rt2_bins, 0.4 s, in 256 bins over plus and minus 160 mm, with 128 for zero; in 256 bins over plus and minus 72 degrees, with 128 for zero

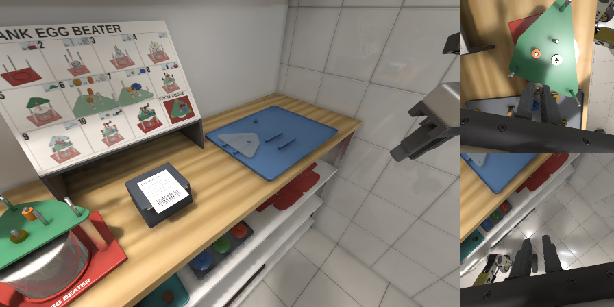R 376 -298 228, 34 6 -94, 18 -98 0, 18. L 308 375 184, 1 1 -100, -94 -34 -1, 13. Base. Camera 127 -2 418, 80 -2 -60, -2 -100 0

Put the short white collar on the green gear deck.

0 128 128 128 128 128 128 213 134 90 132 128 128 123 255 128 128 128
